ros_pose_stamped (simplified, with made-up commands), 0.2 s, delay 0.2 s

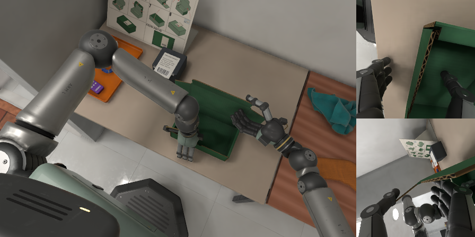R 573 -142 237, 27 96 -4, -31 5 -95, 67, tips 0 -44 145, 23 41 147, 0 41 147, -23 41 147. L 434 -37 20, 2 -13 -99, 98 22 -1, 107, tips 0 64 145, 23 -61 147, 0 -60 147, -23 -60 147. Base. Camera 186 -109 942, 32 17 -93, 53 -85 2
right_pose: {position: {x: 0.5729, y: -0.1417, z: 0.2371}, orientation: {x: -0.689, y: 0.212, z: 0.015, w: 0.693}}
right_gripper: {position: 0.0675}
right_thumb: {thumb_x: 0.0000, thumb_y: -0.0440, thumb_z: 0.1452}
right_index: {index_x: 0.0230, index_y: 0.0414, index_z: 0.1465}
right_middle: {middle_x: 0.0000, middle_y: 0.0412, middle_z: 0.1466}
right_ring: {ring_x: -0.0230, ring_y: 0.0410, ring_z: 0.1467}
left_pose: {position: {x: 0.4336, y: -0.0367, z: 0.0197}, orientation: {x: 0.623, y: 0.780, z: -0.045, w: 0.046}}
left_gripper: {position: 0.1067}
left_thumb: {thumb_x: 0.0000, thumb_y: 0.0643, thumb_z: 0.1446}
left_index: {index_x: 0.0230, index_y: -0.0606, index_z: 0.1470}
left_middle: {middle_x: 0.0000, middle_y: -0.0601, middle_z: 0.1470}
left_ring: {ring_x: -0.0230, ring_y: -0.0602, ring_z: 0.1470}
base: {forward: 0.0000, left: 0.0000, turn_left: 0.000}

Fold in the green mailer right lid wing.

right_pose: {position: {x: 0.5571, y: -0.1462, z: 0.2070}, orientation: {x: -0.689, y: -0.029, z: -0.056, w: 0.722}}
right_gripper: {position: 0.0630}
right_thumb: {thumb_x: 0.0000, thumb_y: -0.0397, thumb_z: 0.1451}
right_index: {index_x: 0.0230, index_y: 0.0390, index_z: 0.1464}
right_middle: {middle_x: 0.0000, middle_y: 0.0392, middle_z: 0.1466}
right_ring: {ring_x: -0.0230, ring_y: 0.0390, ring_z: 0.1467}
left_pose: {position: {x: 0.4329, y: -0.0352, z: 0.0079}, orientation: {x: 0.624, y: 0.778, z: -0.070, w: 0.023}}
left_gripper: {position: 0.0927}
left_thumb: {thumb_x: 0.0000, thumb_y: 0.0608, thumb_z: 0.1464}
left_index: {index_x: 0.0230, index_y: -0.0602, index_z: 0.1470}
left_middle: {middle_x: 0.0000, middle_y: -0.0600, middle_z: 0.1470}
base: {forward: -0.0002, left: -0.0001, turn_left: 0.000}
